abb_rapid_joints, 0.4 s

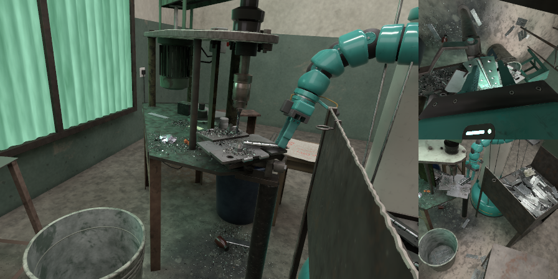R joints 121 -8 15 29 48 -25 -32, 33 -411 650, 26 -30 -92, 96 20 20, 41. Torso joints 761. Camera 757 -403 898, -90 -28 -35, -32 95 7
MoveAbsJ [120.9,-8.0,15.1,28.5,48.0,-25.2,-31.6], vmax, fine, tool0;
g_MoveTo 41.3;
Set_torso [761.3];

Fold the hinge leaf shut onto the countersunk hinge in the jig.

MoveAbsJ [125.3,-8.6,16.5,28.9,52.9,-24.1,-35.1], vmax, fine, tool0;
